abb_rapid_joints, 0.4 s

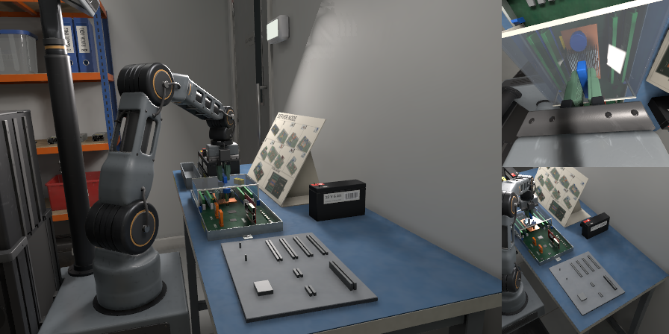R joints -50 15 98 0 67 140, 340 338 92, 0 0 -100, 100 1 0, 11. Torso joints 402. Base. Camera 152 -783 362, 24 95 -21, 97 -25 -3
MoveAbsJ [-50.4,15.0,98.0,0.0,67.2,139.7], vmax, fine, tool0;
g_MoveTo 11.4;
Set_torso [401.7];
Set_base [0.0,0.0,0.0];

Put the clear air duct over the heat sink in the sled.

g_MoveTo 24.4;
